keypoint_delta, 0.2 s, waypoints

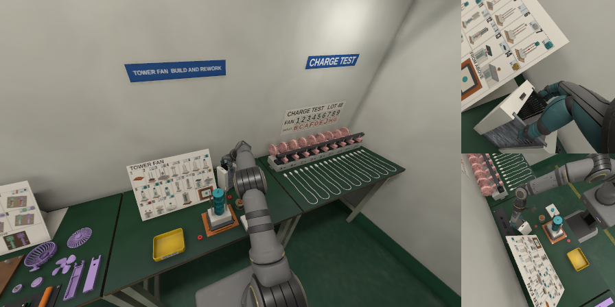R -21 616 679, -1 100 0, -67 0 75, 58, tips 13 2 106, 20 72 106, 5 72 105. Base. Camera 776, 0 60 80, 100 0 0

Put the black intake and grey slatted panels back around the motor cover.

R500475500490500510510500490t502540495i498478497m499478494 B500500500
